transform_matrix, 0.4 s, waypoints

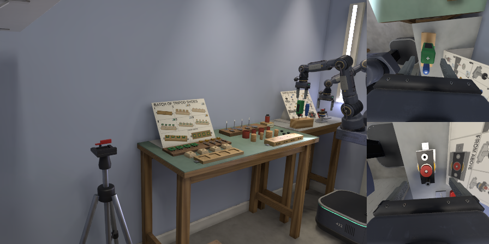R 440 -123 124, 0 0 -100, 100 2 0, 110. L 417 285 253, 0 0 -100, 99 -16 0, 67. Base. Camera -902 2296 548, 81 -54 -23, -55 -84 2
right matrix: -0.016 1.000 0.003 0.440 1.000 0.016 -0.003 -0.123 -0.003 0.003 -1.000 0.124; gripper: 0.110
left matrix: 0.162 0.987 -0.004 0.417 0.987 -0.162 0.000 0.285 -0.001 -0.004 -1.000 0.253; gripper: 0.067
base: 0.000 0.000 0.000

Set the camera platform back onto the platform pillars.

right matrix: 0.231 0.973 0.002 0.450 0.973 -0.231 -0.004 -0.150 -0.003 0.003 -1.000 0.142
left matrix: 0.162 0.987 -0.003 0.417 0.987 -0.162 0.000 0.285 -0.001 -0.003 -1.000 0.253
